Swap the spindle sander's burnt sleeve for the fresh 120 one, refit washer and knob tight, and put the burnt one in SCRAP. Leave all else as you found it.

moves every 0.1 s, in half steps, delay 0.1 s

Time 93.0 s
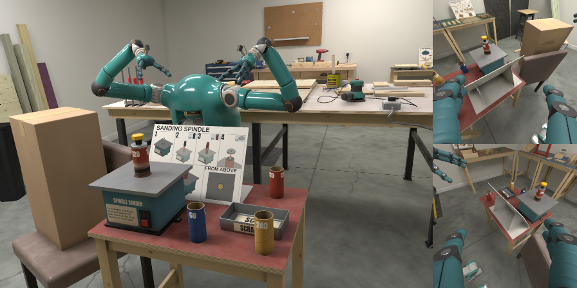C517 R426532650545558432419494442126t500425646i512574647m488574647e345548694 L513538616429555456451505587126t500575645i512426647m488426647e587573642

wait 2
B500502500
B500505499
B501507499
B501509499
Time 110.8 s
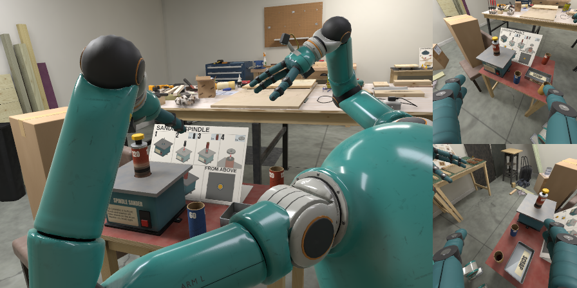C517 R529532466419558489482494598126t500425646i512574647m488574647e605548521 L460538403491555583600505507126t500575645i512426647m488426647e453573325

B501510489
B501509490
B502509491
B502508491
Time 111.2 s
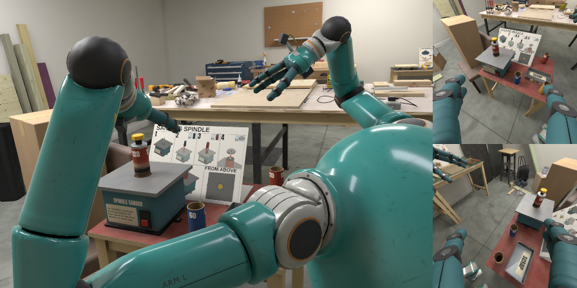C517 R528532466419558491485494599126t500425646i512574647m488574647e605548518 L457538404494555584600505504126t500575645i512426647m488426647e448573327

B501508492
B501507493
B501506493
B501506494
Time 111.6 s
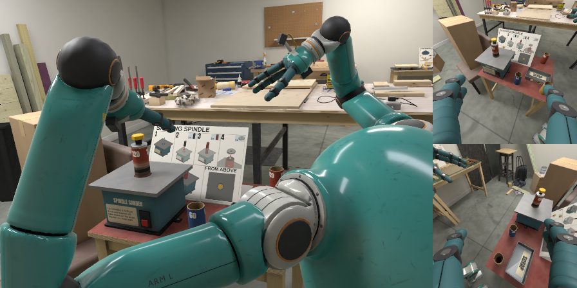C517 R527532466419558493488494599126t500425646i512574647m488574647e605548516 L455538406496555584600505502126t500575645i512426647m488426647e443573329

B501505495
B501504496
B501503497
B500502498
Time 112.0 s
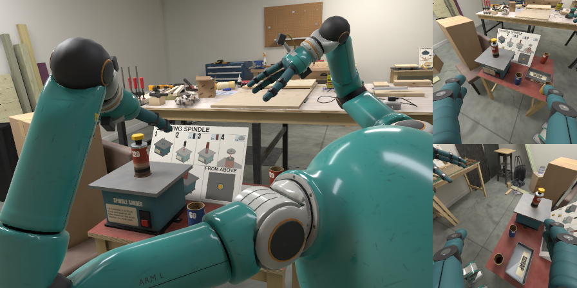C517 R527532466419558494489494599126t500425646i512574647m488574647e605548515 L453538407497555584600505500126t500575645i512426647m488426647e440573330

B500501498
hold
hold
hold
hold
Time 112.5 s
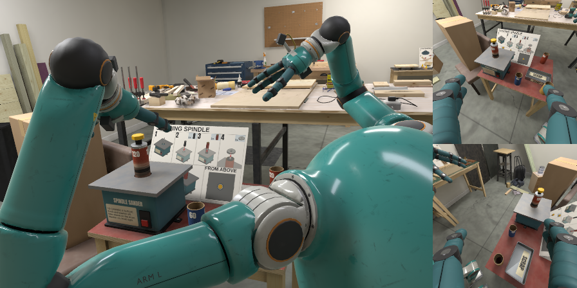C517 R527532466419558495490494599126t500425646i512574647m488574647e606548514 L453538407498555584600505500126t500575645i512426647m488426647e439573330

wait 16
B499502497
B497507491
B495513483
B493519476
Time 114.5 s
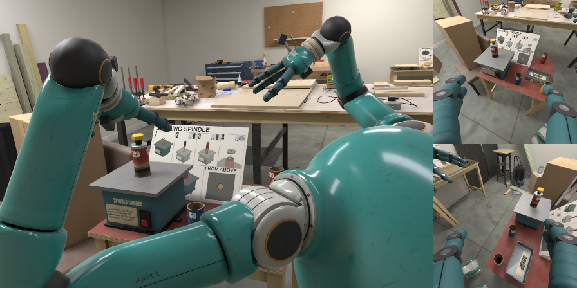C517 R527532466419558495490494599126t500425646i512574647m488574647e606548513 L453538408498555584600505499126t500575645i512426647m488426647e438573331

B491525470
B489529464
B488532460
B488534457
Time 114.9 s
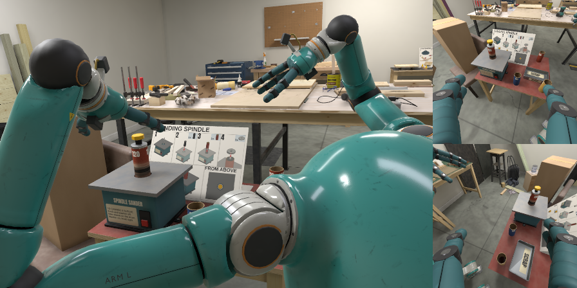C517 R528532461418558502498495600126t500425646i512574647m488574647e612548501 L450538410505555584599505491126t500575645i512426647m488426647e428573334

B487535455
B487535455
B487535456
B488534458
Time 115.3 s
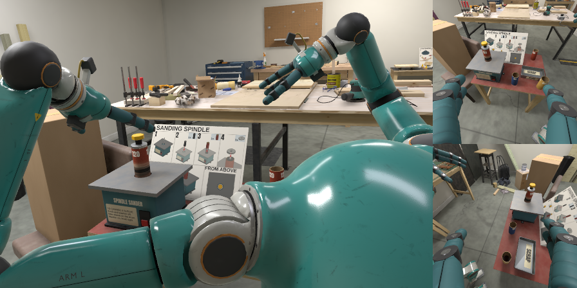C517 R529532453420558514513494599126t500425646i512574647m488574647e617548482 L444538413517555582597505476126t500575645i512426647m488426647e413573342

B489530462
B491526467
B492521472
B494516479
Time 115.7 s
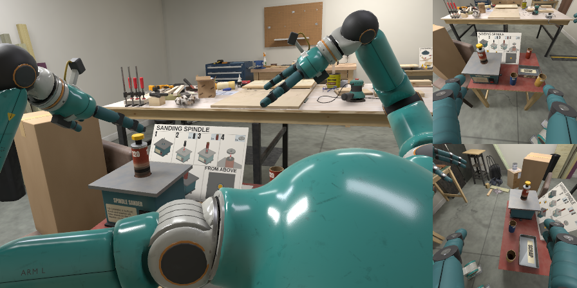C517 R529532446422558523524494597126t500425646i512574647m488574647e620548465 L440538416526555580594505466126t500575645i512426647m488426647e401573349

B496511486
B498505493
B500502497
B501504497
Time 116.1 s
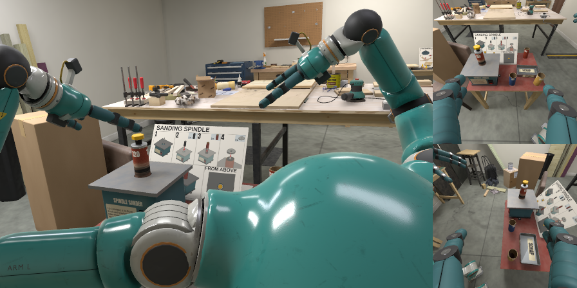C517 R529532443423558527529494595126t500425646i512574647m488574647e621548458 L438538419531555578592505461126t500575645i512426647m488426647e396573353

B502508494
B503511490
B504515487
B505518484
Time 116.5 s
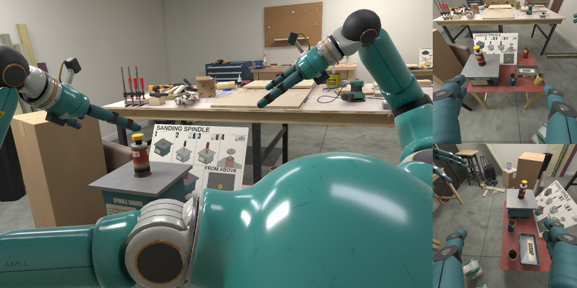C517 R528532444423558528531494595126t500425646i512574647m488574647e620548457 L437538420531555578591505459126t500575645i512426647m488426647e393573356

B507521481
B508523478
B508526476
B509529474
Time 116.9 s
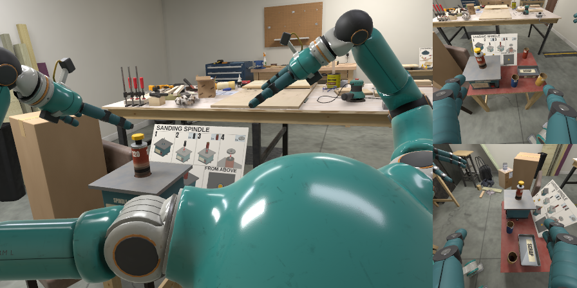C517 R524532446425558533536494593126t500425646i512574647m488574647e617548453 L432538428536555576589505454126t500575645i512426647m488426647e385573365

B510531473
B510532471
B511534469
B512535467
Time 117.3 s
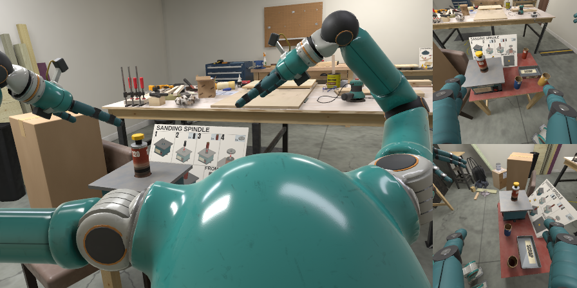C517 R519532448428558538543494590126t500425646i512574647m488574647e611548448 L426538437541555573585505448126t500575645i512426647m488426647e373573380

B512537466
B512538466
B512538465
B513538465
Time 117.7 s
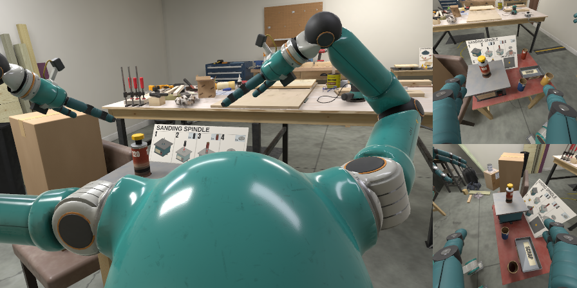C517 R513532452432558545552494585126t500425646i512574647m488574647e604548443 L419538450549555568579505439126t500575645i512426647m488426647e360573400

B513538465
B512538466
B512537466
B512536467
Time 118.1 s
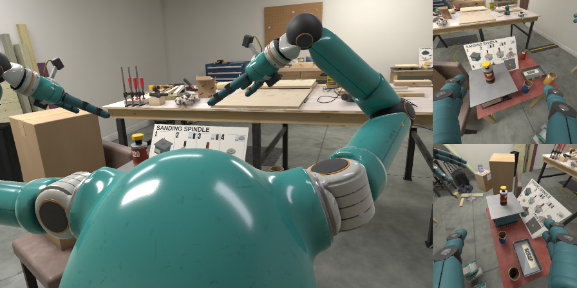C517 R506532458438558553562494578126t500425646i512574647m488574647e597548438 L412538467556555562571505430126t500575645i512426647m488426647e349573421

B511535468
B511534469
B510531472
B509529474
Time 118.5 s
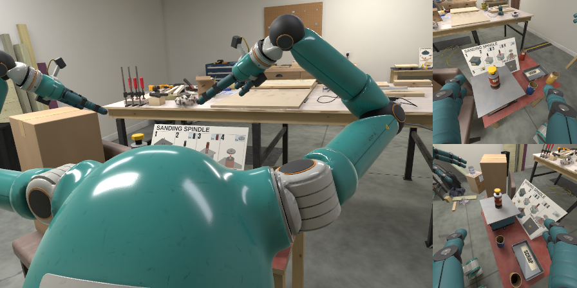C517 R501532462443558558568494573126t500425646i512574647m488574647e589548434 L409538480562555557565505424126t500575645i512426647m488426647e341573442

B508527476
B508525477
B507521480
B506518483
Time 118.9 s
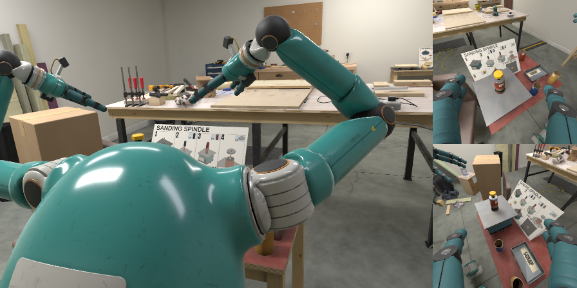C517 R497532467448558563574494567126t500425646i512574647m488574647e583548431 L406538492566555551558505419126t500575645i512426647m488426647e336573458

B505515486
B504512489
B502509492
B501506495
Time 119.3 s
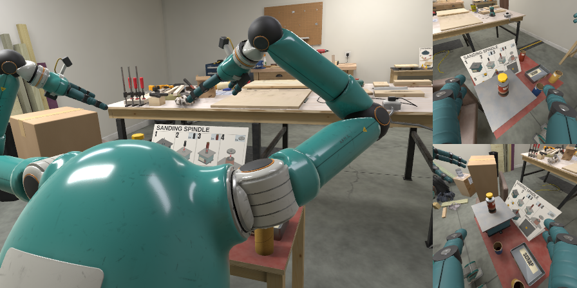C517 R495532469451558565577494563126t500425646i512574647m488574647e579548430 L406538499569555548555505416126t500575645i512426647m488426647e334573468

hold
hold
hold
R496506505499500498500t500508500i500492500m500492500 L503502501499502503500t500492500i500509500m500509500
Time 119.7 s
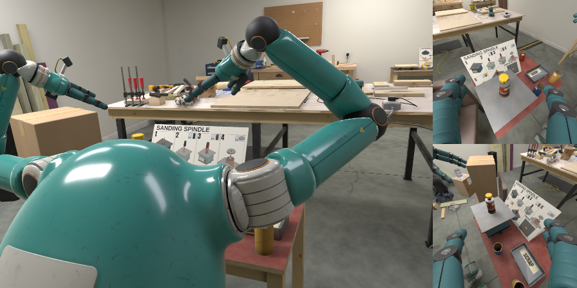C517 R494532470452558566578494562126t500425646i512574647m488574647e579548430 L406538500569555547554505416126t500575645i512426647m488426647e334573470

R492512513496500498500t500512500i500488500m500488500 L505504504497502507500t500488500i500512500m500512500
R485522525492500496500t500511500i500489500m500489500 L510506510495504511500t500489500i500511500m500511500
R479532536488502493500t500509499i500490499m500490499 L516508513494506516500t500491499i500511499m500511499
R472544551483502490500t500507500i500489500m500489500 L521512517492510520500t500493500i500511500m500511500
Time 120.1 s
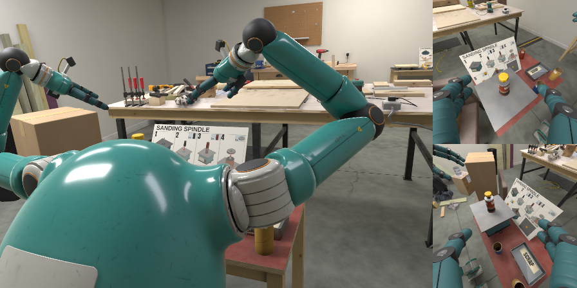C517 R493534473453561564578495563110t500436646i512563647m488563647e577548432 L407539501567559545552506415110t500564646i512437647m488437647e334571470

R464556561479502487500t500506500i500489500m500489500 L526516521489512527500t500494500i500511500m500511500
R461562568479504487500t500506500i500489500m500489500 L529518524489512530500t500494500i500512500m500512500
R460562569479504487500t500507500i500496500m500496500 L530518523489512530500t500493500i500512500m500512500
R460562569478502486500t500507500i500496500m500496500 L530516523489512530500t500493500i500510500m500510500
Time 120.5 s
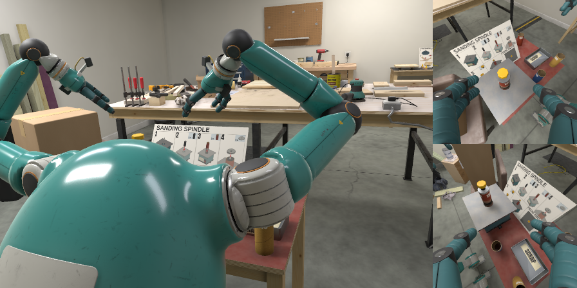C517 R486546485460573555579497562090t500444646i512550647m488550647e568549443 L412543505558574535543508410090t500557646i512450647m488450647e335558470

R461562568478502486500t500503500i500499500m500499500 L529518524489514530500t500492500i500505500m500505500
R466556560482502488500t500504501i500492500m500492500 L530518526489514530500t500491500i500503500m500503500
R472546551486502490500t500500499i500498500m500498500 L531518525489512530500t500491500
R480532535490502492500t500502500i500499500m500499500 L532518522490512531500t500496500i500507500m500507500
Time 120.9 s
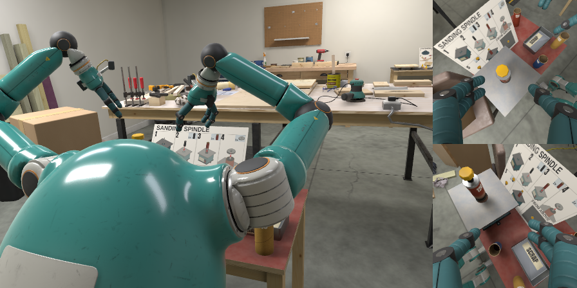C517 R478558498468584543579499561081t500449646i512548647m488548647e555550453 L418547510545587523533508406073t500549646i512459647m488459647e341540471

R487518521495502496500t500514498i500491499m500491499 L532518522490514531500t500501500i500501500m500501500
R494508509t500503500i500502500m500502500 L532520522489514530500t500496500i500503500m500503500
R499502503500500500500 L529522521489512530500t500498500i500498500m500498500
R500500500 L525526519489510527500i500498500m500498500
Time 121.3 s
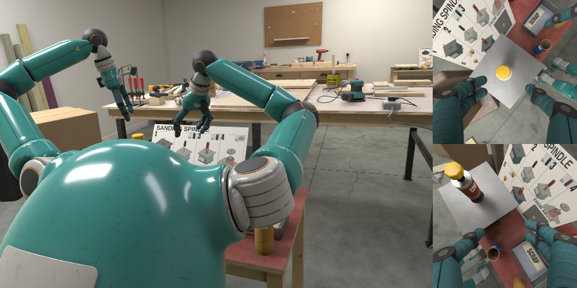C517 R474564505472588538580500560065t500458645i512540646m488540646e549551456 L425551515522597510520505402065t500544646i512462647m488462647e354523472

L520530515491510523500
Ri500501500m500501500 L514530510494508519500
L508528504496506515500
L504522502498504508500
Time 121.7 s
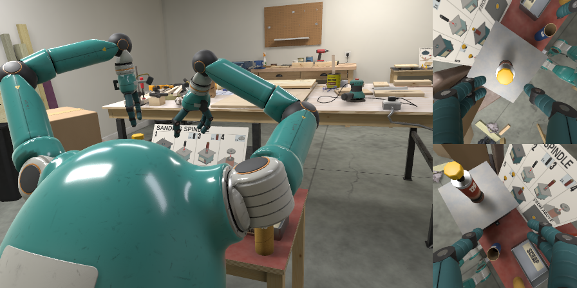C517 R474564505472589537580500560075t500454646i512546647m488546647e549551456 L429558518504600501512501401064t500541646i512460647m488460647e367516475

L501514502498502504500
L500506500
L500502500500500500500
hold
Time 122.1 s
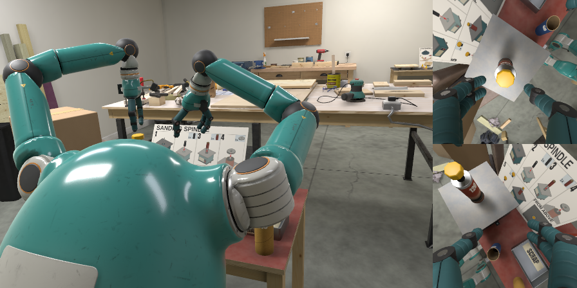C517 R474564505472588537580500560076t500453646i512546647m488546647e549551456 L429561518500600500510500400064t500541646i512460647m488460647e370515476

hold
hold
L500506500500502500500t500495500i500505500m500505500
L502516499500506500500
L502530499500510500500t500495500i500505500m500505500
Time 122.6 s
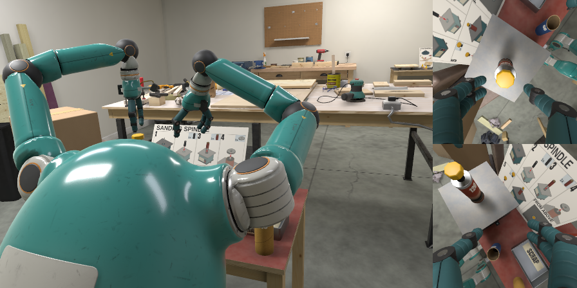C517 R474564505472588537580500560076t500453646i512546647m488546647e549551456 L429562518500600500508500400060t500539646i512462647m488462647e369515476

L502538499500512500500t500496499
L502534499500510500500t500488498i500509499m500509499
L501524497500508500500t500495499i500504499m500504499
L500512500t500502500i500499500m500499500
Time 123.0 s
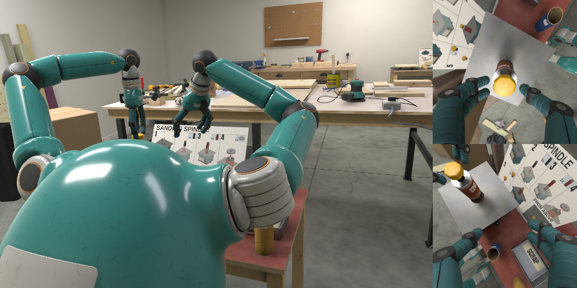C517 R474564505472588537580500560076t500453646i512546647m488546647e549551456 L430569518500600500501500400045t500531645i512469646m488469646e368517477

L500504500
L500500500
Lt500496500i500504500m500504500
Lt500496500
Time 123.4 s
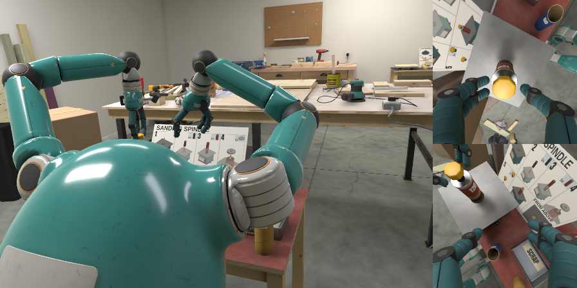C517 R474564505472588537580500560076t500453646i512546647m488546647e549551456 L430570518500600500499500400051t500535645i512466647m488466647e368518477

Lt500496500i500505500m500505500
Lt500496500i500505500m500505500
Lt500496500i500505500m500505500
Lt500496500i500505500m500505500
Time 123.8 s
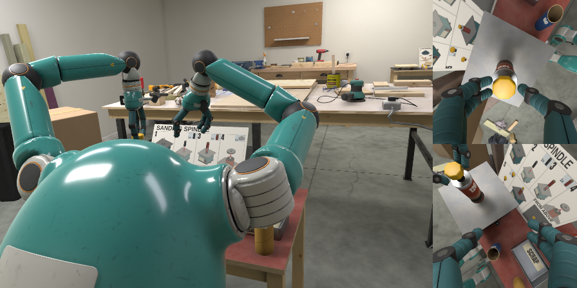C517 R474564505472588537580500560076t500453646i512546647m488546647e549551456 L430570518500600500500500400040t500530645i512472646m488472646e368518477

Lt500496500i500505500m500505500
Lt500496500i500505500m500499500
Lt500496499i500503499m500504499
Lt500485495i500512496m500513496
Lt500475490i500519493m500521493
Lt500480493i500516495m500517495
Li500516495m500517495
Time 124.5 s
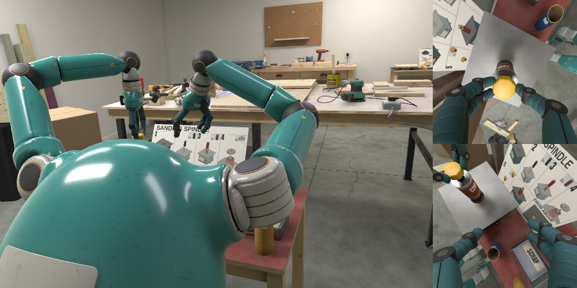C517 R474564505472588537580500560076t500453646i512546647m488546647e549551456 L430570518500600500500500400031t500525645i512477646m488476646e368518477

hold
Lt500480493
Li500517495m500518495
Lt500479492m500518494
L500500500500494500500t500478491i500518494m500519494
L500500500500470500500
L500500500500440500500t500476490i500519493m500520493
L500500500502416499500t500475490i500520493m500521493
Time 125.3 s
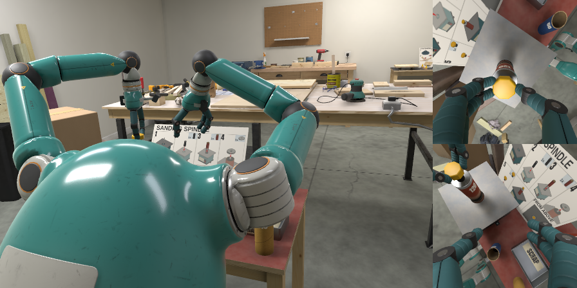C517 R474564505472588537580500560076t500453646i512546647m488546647e549551456 L430570518500600500515500401031t500525645i512477646m488476646e368517477

L500500500502400499500e503492493
L499500498499396498500
L499500498499394498500t500474489i500521492m500522492
L499500498502394499500t500473488i500522492m500523492e501498497
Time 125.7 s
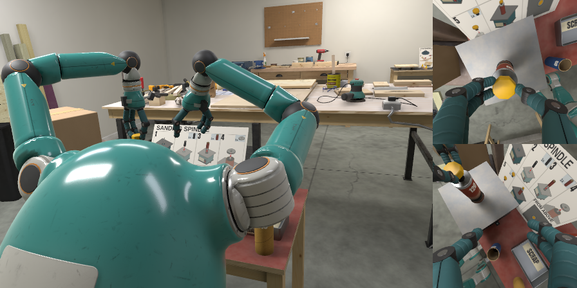C517 R474565505472588537580500560076t500453646i512546647m488546647e549551456 L430570518500600500578500437031t500524645i512477646m488476646e369515475

L499500498502394499500
L498500497499394498500e498502501
L499500496499394498500
L499500496499396498500e497504502
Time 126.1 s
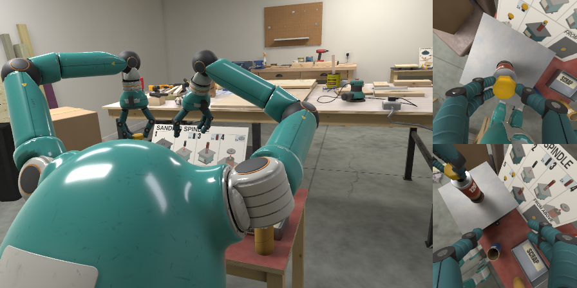C517 R474564505472588537580500560076t500453646i512546647m488546647e549551456 L430570519500600500600500502031t500524645i512477646m488476646e369514475

L499500496502396499500
L499500496502394499500e497502502
L501500494501394497500e497502502
L502500496501396497500e499500498
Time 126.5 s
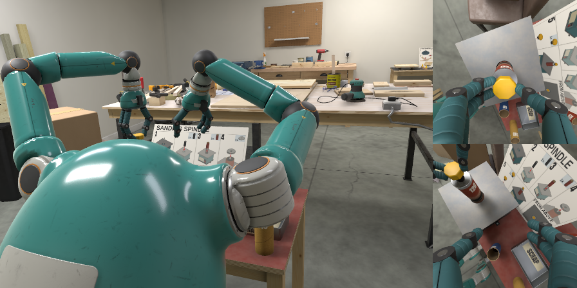C517 R474564505472588537580500560076t500453646i512546647m488546647e549551456 L429570519499600500561500579031t500525645i512478646m488476646e369514475

L502500496501396497500e500500500
L502500496501394497500e500500500
L502500496502394499500e498502501
L503500498502396499500e500500500
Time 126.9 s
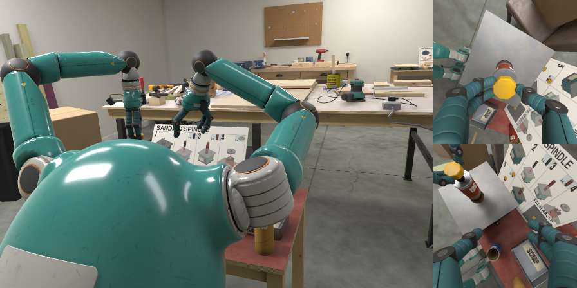C517 R474564505472588537580500560076t500453646i512546647m488546647e549551456 L429570518500600500486500599031t500525645i512478646m488477646e369514474

L503500498501396497500e498502501
L503500498502394499500
L503500498502394499500e501500502
L504500499502394499500
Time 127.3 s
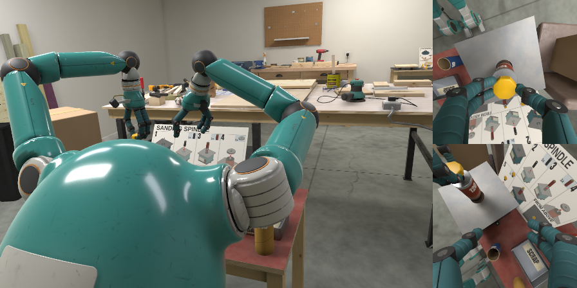C517 R474564505472588537580500560076t500453646i512546647m488546647e549551456 L429570518500600500420500560031t500525645i512478646m488477646e369514474

L503500501502398499500e505492494
L503500501502408499500
L503500501502426499500
L503500501500458500500
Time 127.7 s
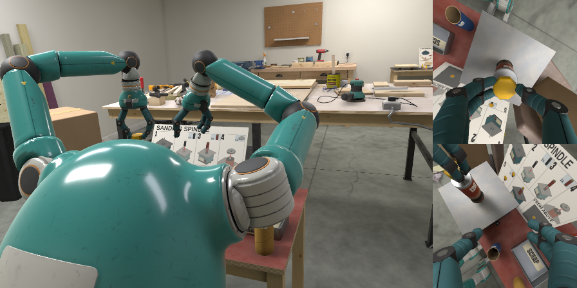C517 R474564505472588537580500560076t500453646i512546647m488546647e549551456 L430570518500600500400500492031t500525645i512478646m488477646e370513473

L503500501500484500500
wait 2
Lt500478492i500516495m500517495
Lt500492498i500506499m500506499
Lt500501500i500499500m500499500
Lt500502500i500498500m500498500
L500500500t500502500i500497500m500497500
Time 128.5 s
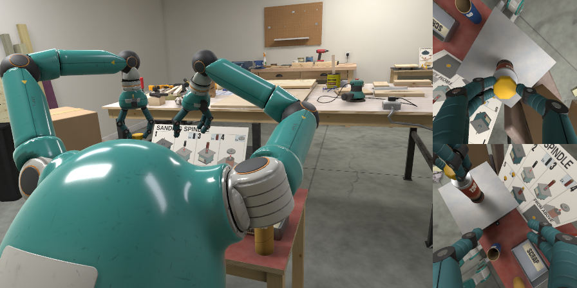C517 R474564505472588537580500560076t500453646i512546647m488546647e549551456 L430570518500600500402500479034t500528645i512477646m488476646e371512472

Lt500503500i500496500m500496500
Lt500504500i500493500m500495500
Lt500504500
Lt500502500m500497500
hold
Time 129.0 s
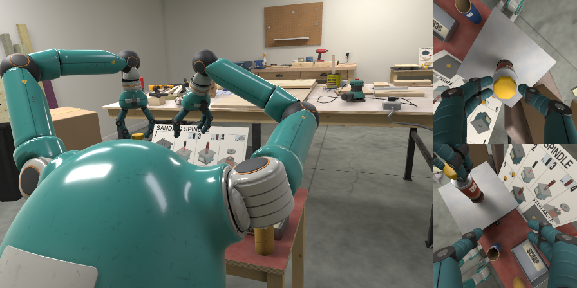C517 R474564505472588537580500560076t500453646i512546647m488546647e549551456 L430570518500600500402500479044t500532645i512471646m488471646e371512472

L500500500500506500500
L500500500500532500500
L500500500498560501500
L500500500499582503500e493516514
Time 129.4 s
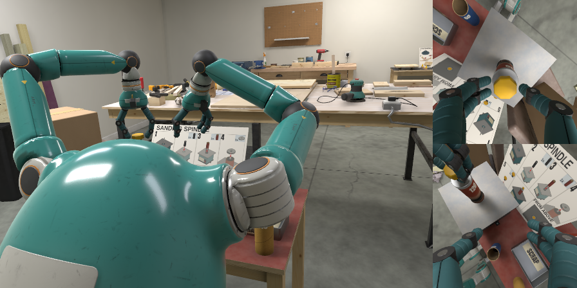C517 R474564505472588537580500560076t500453646i512546647m488546647e549551456 L430570518500600500401500490046t500532645i512469646m488469646e370512473

L501500502500596500500
L500500500500602500500
L500500500500604500500
L500500500499604503500
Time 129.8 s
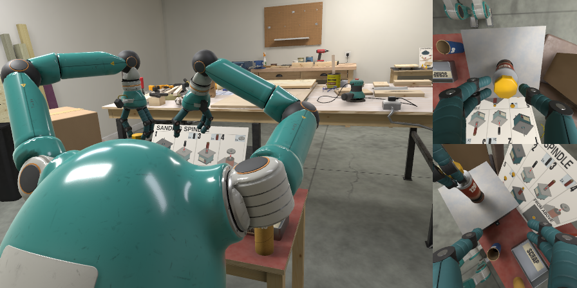C517 R474564505472588537580500560076t500453646i512546647m488546647e549551456 L430570518500600500416500555046t500532645i512469646m488469646e369515475

L500500500499604503500
L500500500498606501500e495518513
L500500500500604500500
L500502500500604500500
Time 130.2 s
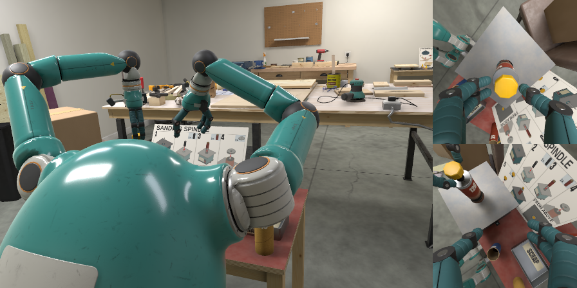C517 R474564505472588537580500560076t500453646i512546647m488546647e549551456 L430570518500600500480500598046t500532645i512469646m488469646e368518477

L502500499499604503500
L501500502499604503500
L501500502500604500500
L500500500500602500500e494514509
